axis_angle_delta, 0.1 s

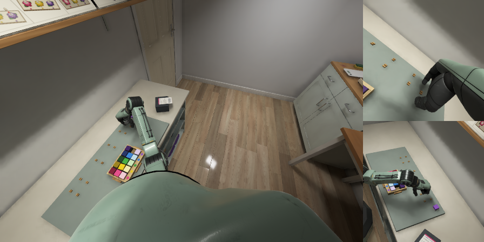R 711 68 98, 0 0 -100, 72 69 0, 26, tips 20 25 148, 20 87 150, 8 52 89, -13 49 79. Base. Camera 96 -34 787, 54 -28 -79, -46 -89 0

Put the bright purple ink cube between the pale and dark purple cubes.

position: 2.4 -0.7 -0.2; thumb: 0.0 0.0 0.0; index: 0.0 0.0 0.0; middle: -0.1 0.0 0.0; ring: 0.0 0.0 -0.1
base: 0.0 0.0 0.0
